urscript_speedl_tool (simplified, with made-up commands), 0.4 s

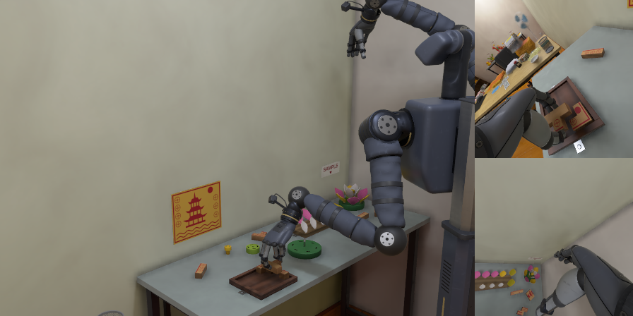R 437 129 1932, 0 100 0, -20 0 98, 96, tips 15 -12 123, 21 106 124, 4 106 125, -13 107 122, -28 104 102. L 104 748 1509, 0 100 0, 73 0 68, 42, tips 15 -17 124, 24 -74 126, 6 -74 125, -10 -43 56, -22 -42 51. Base. Camera 1509, 0 26 97, 100 2 0

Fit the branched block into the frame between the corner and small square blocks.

right: speedl(in_tool([0.000, 0.000, 0.000, 0.00, 0.00, 0.00]), a=5)
right: rq_move(0)
right: set_thumb([0.000, 0.000, 0.000])
right: set_index([0.000, 0.000, 0.000])
right: set_middle([0.000, 0.000, 0.000])
right: set_ring([0.000, 0.000, 0.000])
right: set_little([0.000, 0.000, 0.000])
left: speedl(in_tool([0.000, 0.003, 0.020, 0.00, 0.00, -0.02]), a=5)
left: rq_move(183)
left: set_thumb([0.000, 0.000, 0.000])
left: set_index([0.000, 0.000, 0.000])
left: set_middle([0.000, 0.000, 0.000])
left: set_ring([0.000, 0.000, 0.000])
left: set_little([0.000, 0.000, 0.000])
set_base([0.000, 0.000, 0.000])
